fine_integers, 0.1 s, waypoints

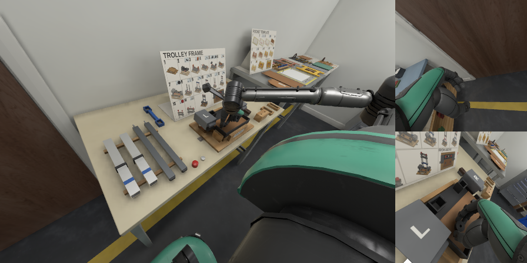R 392 -494 826, 2 0 -100, 24 -97 0, 19, tips 15 30 124, 24 63 125, 6 65 124, -10 42 56, -22 42 51. L 391 497 929, 0 0 -100, -90 -44 0, 31, tips 15 -24 125, 24 -70 125, 6 -70 125, -10 -40 66, -21 -39 60. Base. Head -42 34. Camera 170 -59 1199, 46 -55 -69, -65 -74 16
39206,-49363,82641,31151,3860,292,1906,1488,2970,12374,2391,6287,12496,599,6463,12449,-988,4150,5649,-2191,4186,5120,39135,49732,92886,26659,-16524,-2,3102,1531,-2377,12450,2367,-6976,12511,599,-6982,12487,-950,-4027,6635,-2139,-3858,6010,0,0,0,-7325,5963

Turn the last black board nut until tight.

39206,-49363,82641,31357,1267,91,2112,1488,2870,12274,2291,6487,12496,699,6663,12449,-1001,4103,5745,-2114,4098,5203,39117,49711,92899,26729,-16456,-48,3083,1542,-2346,12456,2368,-7048,12478,644,-6986,12495,-950,-4027,6646,-2105,-3857,5980,5,32,-1,-7160,5981
